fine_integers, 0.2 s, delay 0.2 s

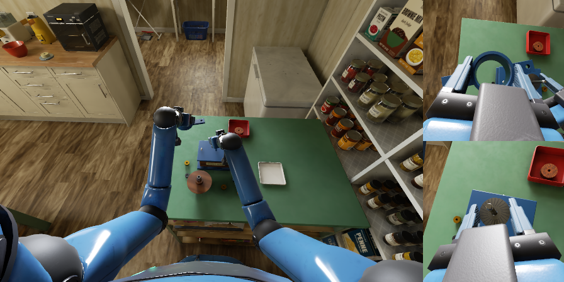R 649 13 185, 65 26 -72, 37 -93 0, 55. L 659 160 302, 70 -7 -71, -10 -100 0, 74. Base. Camera 107 5 864, 61 4 -79, 6 -100 0
64910,1305,18451,-27348,-5298,-11127,5462,65904,16013,30167,28695,-1399,11841,7356,0,0,0

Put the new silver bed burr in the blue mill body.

64732,1282,11623,-27343,-5297,-11141,4246,65781,16009,30359,28675,-1418,11884,5973,3,-10,0
